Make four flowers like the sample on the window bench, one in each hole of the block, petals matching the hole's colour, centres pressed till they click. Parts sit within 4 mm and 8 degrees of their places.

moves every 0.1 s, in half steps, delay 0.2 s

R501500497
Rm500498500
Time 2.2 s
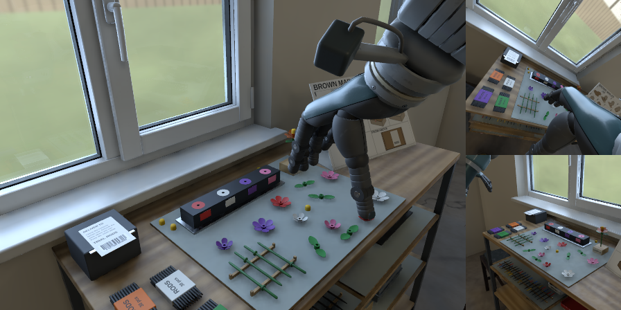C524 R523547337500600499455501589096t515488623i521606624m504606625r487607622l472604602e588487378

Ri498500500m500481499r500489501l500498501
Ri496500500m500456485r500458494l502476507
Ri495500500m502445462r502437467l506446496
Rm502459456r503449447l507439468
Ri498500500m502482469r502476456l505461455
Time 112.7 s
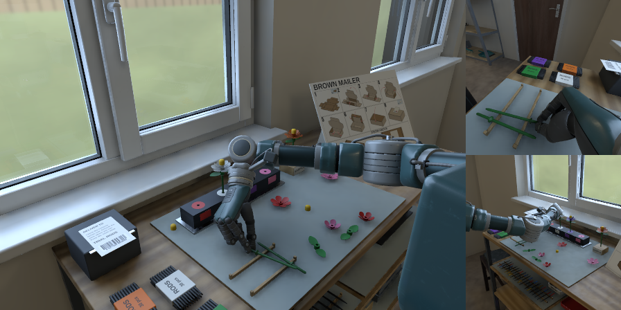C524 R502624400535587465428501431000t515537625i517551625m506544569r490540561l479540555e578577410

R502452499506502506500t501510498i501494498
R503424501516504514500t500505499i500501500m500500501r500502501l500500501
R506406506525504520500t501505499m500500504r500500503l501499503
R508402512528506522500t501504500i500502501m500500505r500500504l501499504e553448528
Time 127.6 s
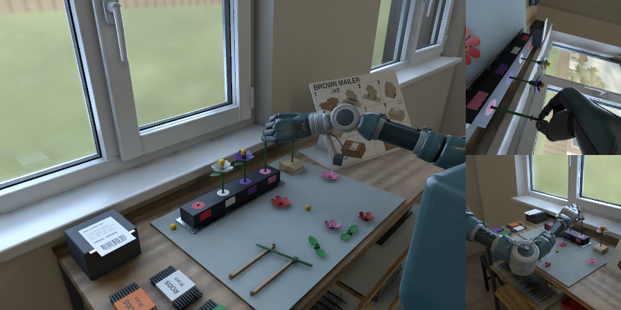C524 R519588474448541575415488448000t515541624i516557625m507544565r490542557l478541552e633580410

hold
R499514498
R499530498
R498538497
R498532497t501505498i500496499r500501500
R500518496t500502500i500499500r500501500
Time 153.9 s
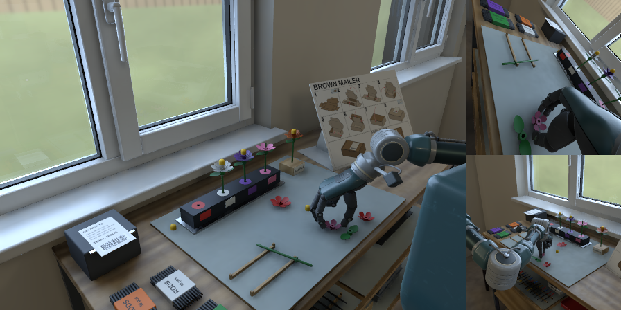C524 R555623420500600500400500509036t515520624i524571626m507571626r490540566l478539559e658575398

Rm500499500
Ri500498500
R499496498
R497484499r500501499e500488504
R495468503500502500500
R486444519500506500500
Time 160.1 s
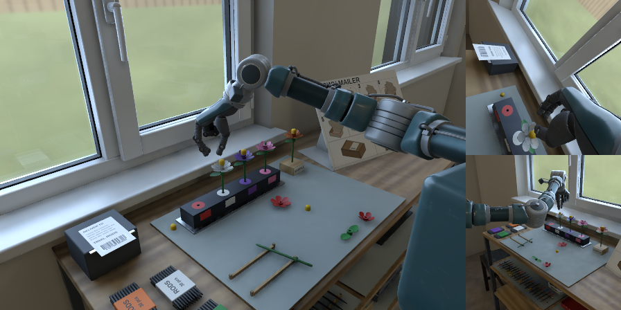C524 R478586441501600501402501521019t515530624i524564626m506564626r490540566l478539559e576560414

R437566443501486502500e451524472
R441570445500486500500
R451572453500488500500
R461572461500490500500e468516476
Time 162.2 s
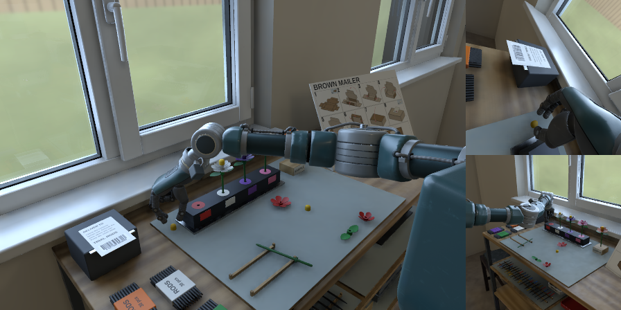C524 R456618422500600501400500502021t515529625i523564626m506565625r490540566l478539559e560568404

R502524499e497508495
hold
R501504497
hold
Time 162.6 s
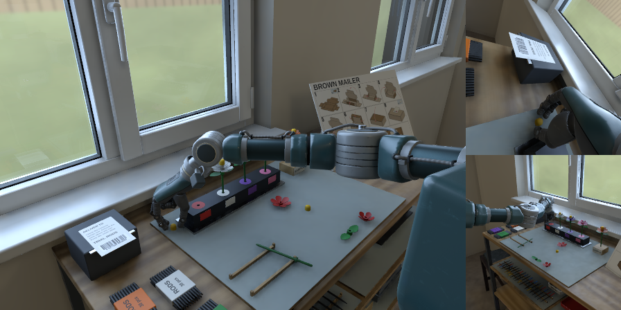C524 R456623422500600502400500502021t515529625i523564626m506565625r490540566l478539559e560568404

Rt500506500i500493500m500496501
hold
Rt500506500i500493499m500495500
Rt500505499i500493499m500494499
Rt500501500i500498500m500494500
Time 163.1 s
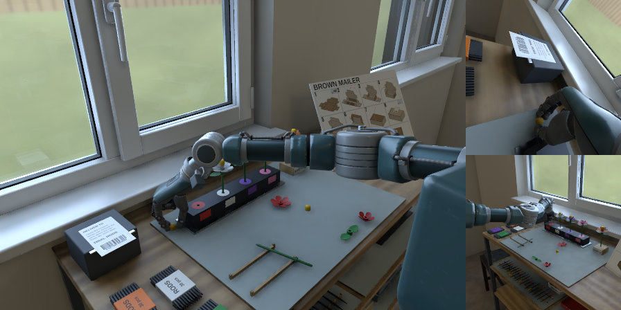C524 R456623422500600502400500502011t515534625i524558626m506561626r490540566l478539559e560568404

Rm500495500
Rt501506499i499497499m500499499r500500499
Rt501507498r500500497l501500498
hold
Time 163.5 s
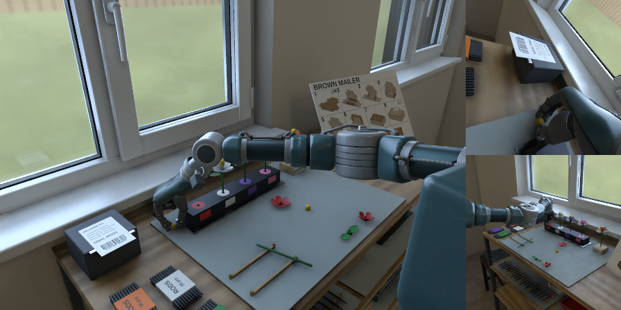C524 R456623422500600502400500502009t514533625i524556626m506557626r490540566l478539559e560568404

Rr500500497l501500497
Rm500498499r500501498l500501498
hold
hold
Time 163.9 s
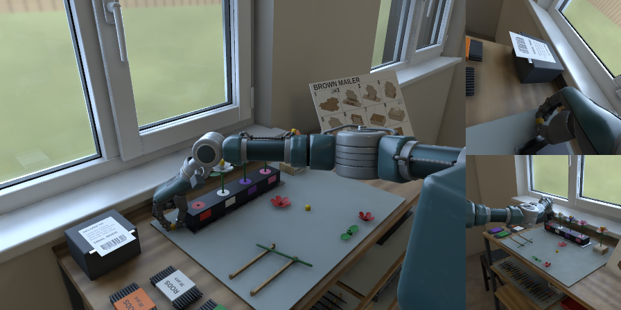C524 R456623422500600502400500502008t514535624i524556626m507559625r490541562l479540556e560568404

R501486497
R501468497e500480504
R501438497e502458511
R504414500e503442515
R510400505
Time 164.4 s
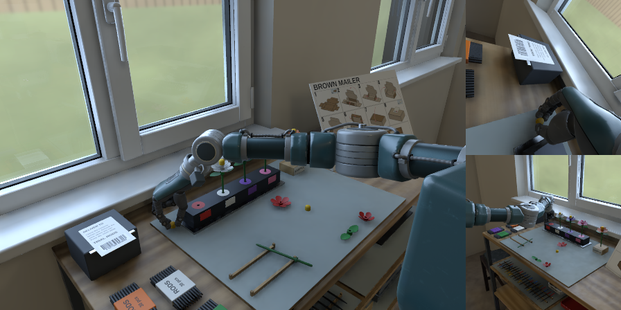C524 R456619422500600502400500502008t514535624i524556626m507559625r490541562l479540556e561564405

R519398514498498501500
R533404526498496501500
R549414540500494500500
R561428551500494500500
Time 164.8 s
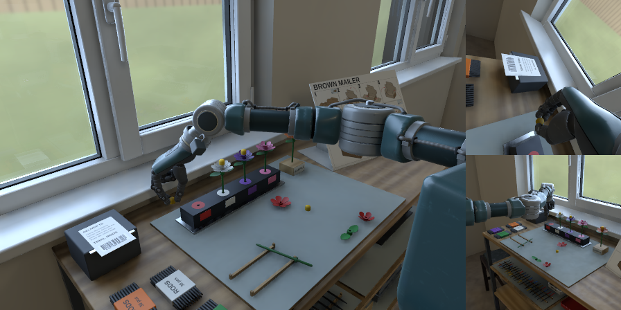C524 R459599424500600501400500501008t514535624i524556626m507559625r490541562l479540556e565554409

R568442558500494500500e544476524
R573456562499494498500e546482520
R576464563499494498500
R577470565500494500500
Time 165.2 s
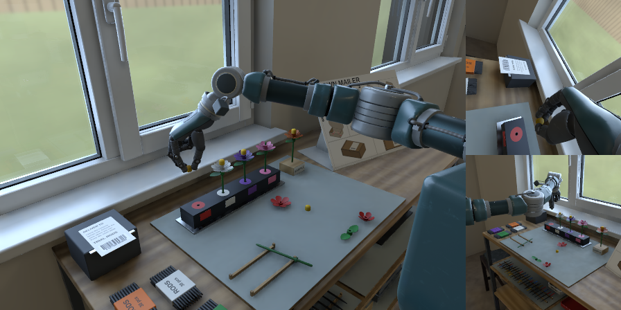C524 R472585436500600501400500497008t514535624i524556626m507559625r490541562l479540556e575548414

R580478565
R581484567500496500500
R581490567500494500500
R579496568502494499500
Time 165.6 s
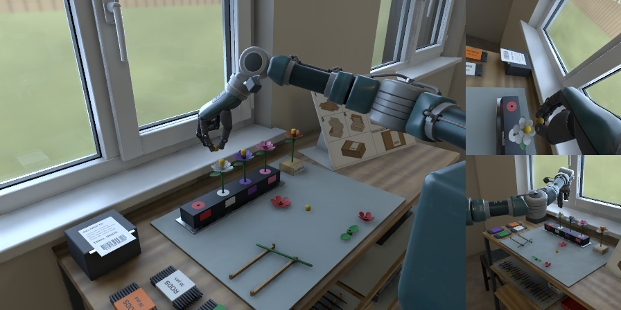C524 R488580450500600501400500494008t514535624i524556626m507559625r490541562l479540556e585548418

R578502566501494497500
R577508565499496498500
R572514561500496500500
R560520552500496500500
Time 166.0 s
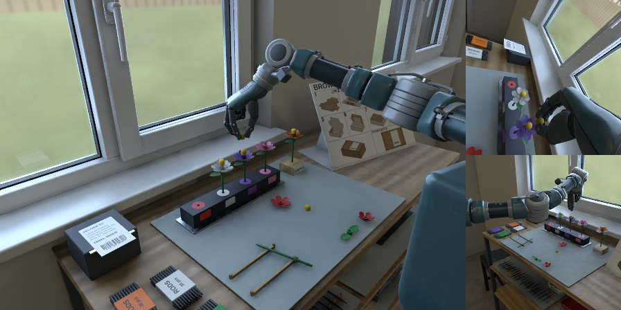C524 R505579465500600501401500490008t514535624i524556626m507559625r490541562l479540556e591548419

R545524537
R525522520
R515518509
R506510501
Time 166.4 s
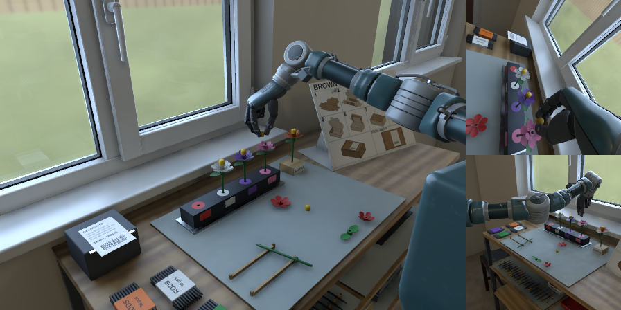C524 R517584475500600500401500488008t514535624i524556626m507559625r490541562l479540556e592549419

hold
hold
hold
hold
hold
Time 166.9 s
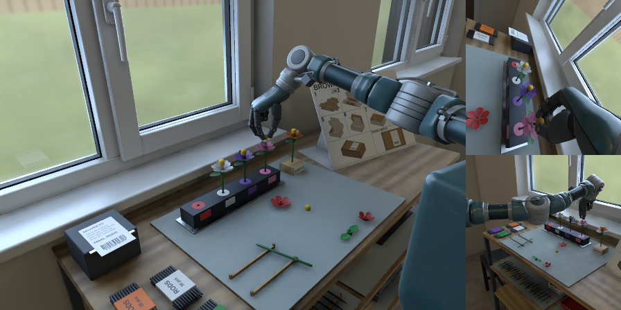C524 R518586476501600501401501488008t514535624i524556626m507559625r490541562l479540556e592550419

R498498494
hold
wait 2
R501504497497498499500
R502510496
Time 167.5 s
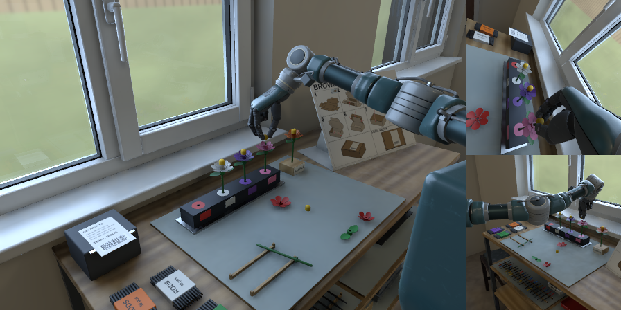C524 R518586476501600501401501488008t514535624i524556626m507559625r490541562l479540556e592550419

R501512497497500499500
R502510496
R501508497
R500508496
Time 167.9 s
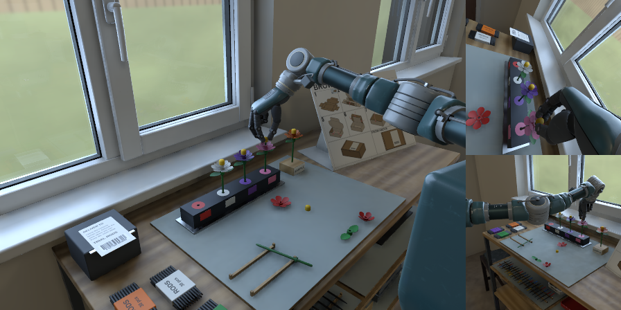C524 R518588476501600499401501487008t514535624i524556626m507559625r490541562l479540556e590551419

hold
hold
R500498493
R499498491
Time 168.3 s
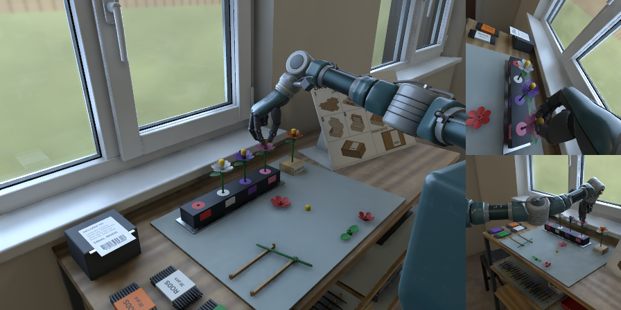C524 R518589476501600499401501487008t514535624i524556626m507559625r490541562l479540556e591551419

R497500492
R497500492
hold
hold
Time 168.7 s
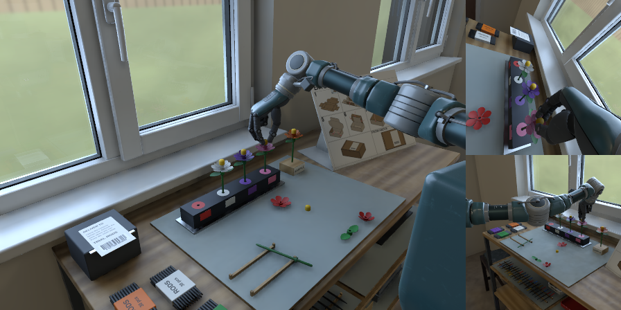C524 R518589475501600499401501487008t514535624i524556626m507559625r490541562l479540556e591552419

R500498496
hold
Rt501503499r500500499l500500499
Rt500501500i500499500m500499500l500500499
Rt500499500i500501500m500501500r500500501l500500501
Rt500499500i500502500m500502500r500500501l500500501
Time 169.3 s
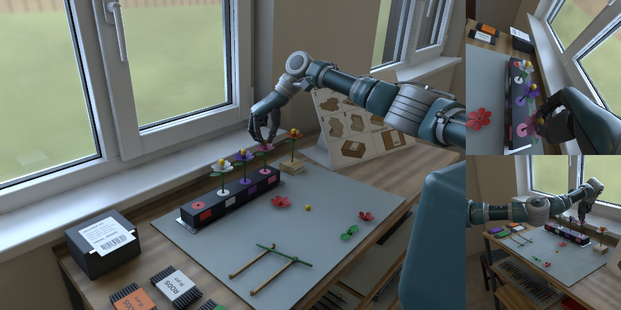C524 R518589475501600499401501487008t514534625i524557626m507559625r490541561l478540555e591552419

Rt500498500i500502500m500503500
Rt500498500i500503500m500503500
Rt500497500i500504500m500503500
Rt501499500i500504500m500501500r500500502l500500501
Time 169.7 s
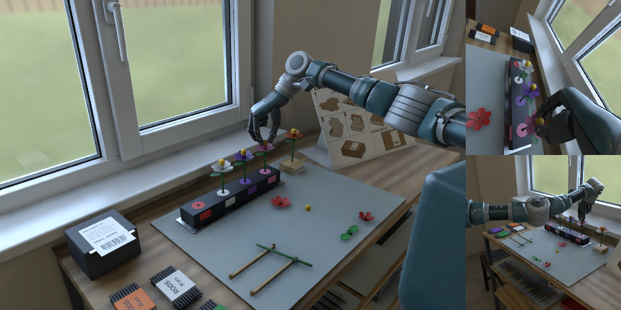C524 R518589475501600499401501487013t514532625i524559626m507562626r490541562l478540556e591552419

Rl500500502
Ri500501500r500500502
R500496496i500500499r500500502
R500486496l501500501
R500474496e494480499
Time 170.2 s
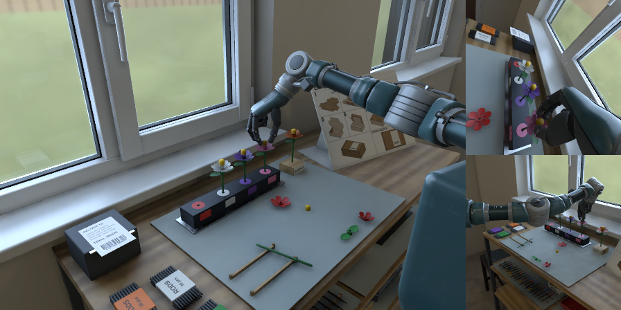C524 R518589475501600499401501487017t515531625i524563626m507563626r490541564l478540558e591552419

R500470496
R501472497l500499501
R500484496
R500494496
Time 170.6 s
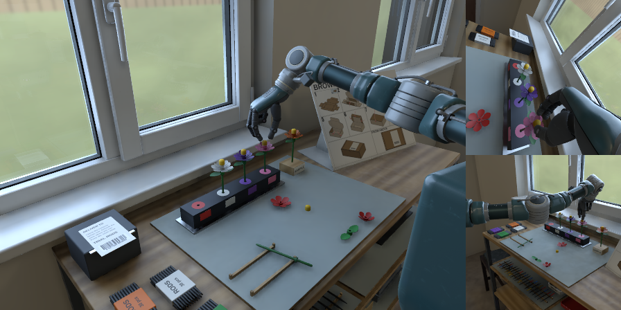C524 R518585475501600499401501487016t515531625i524562625m507563626r490541565l479540559e591548419

Rr500500501
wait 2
Rt500496501i500506502m499496497
Rt500483502i498521503m498485485
Rt500468501i495533501m499482468
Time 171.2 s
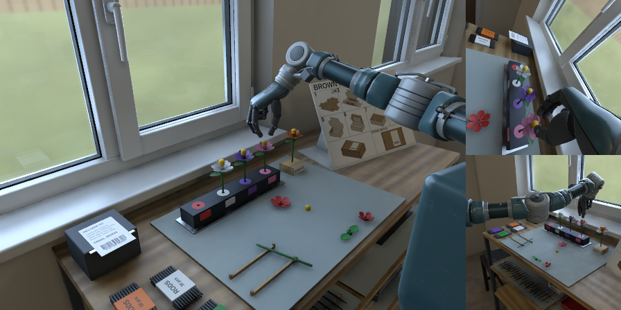C524 R518583475501600499401501487017t515531625i524563625m507563625r490541566l478539559e591548419

Rt500463498i492535497m501487458
Rt500472496i494523495
Ri496511497m501499485
Rm500499494
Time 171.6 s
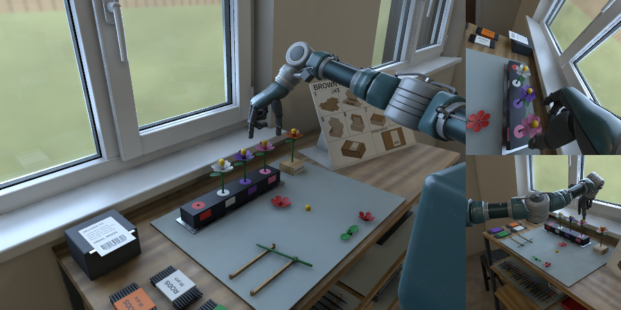C524 R518583475501600499401501487059t515497625i518599626m506543586r490541566l478539559e591548419

Rm500500495
hold
hold
R503486486503498501500t500503501i499492502
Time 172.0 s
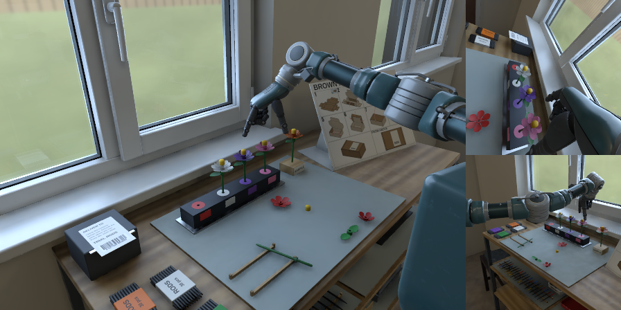C524 R518583475501600499401501487072t515488623i515606624m506543575r490541566l478539559e591548419

R504476473505496504500t500508502i499486502
R510474453512492507500t500511501i500484501
R514480434515488509500t500512501i500488500
R518486417519482511500t500510500i500490500
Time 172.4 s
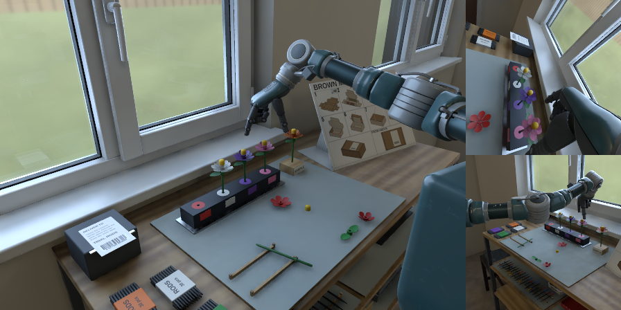C524 R518580472499600501401499485061t515493624i515595626m506544574r490541566l478539559e599549420

R518494405524480515500t500510500i500488500e599526496
R520504394525478517500t500510500i500489500
R521512389525476517500t500510500i500489500
R521518392525476517500t500510500i500488500
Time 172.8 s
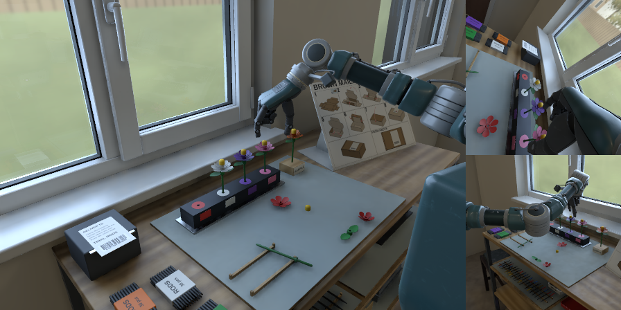C524 R521578456489598516404494472040t515506625i515580626m506544574r490541566l478539559e620555419

R519522393526476519500t500509500i500487500
R520526394526476519500t500509500i500493500e573524472
R520530394527474516500t500510500i500494500
R520536397527474516500t500512500
